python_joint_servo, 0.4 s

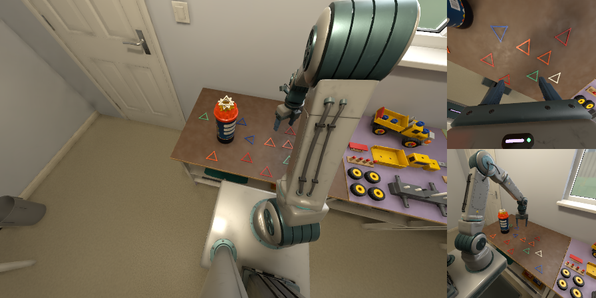R joints -21 24 -24 115 8 47 -43, 484 -3 973, -9 -6 -99, 59 -81 0, 73. Torso joints 544. Base. Camera -13 166 1538, 47 12 -87, 24 -97 0
arm.servo_j([-0.369, 0.426, -0.419, 2.015, 0.147, 0.825, -0.756])
arm.gripper.move(0.073)
torso.move(0.544)
base.move(0.000, 0.000, 0.000)

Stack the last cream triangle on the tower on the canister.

arm.servo_j([-0.134, 0.542, -0.383, 2.065, 0.248, 0.629, -1.000])
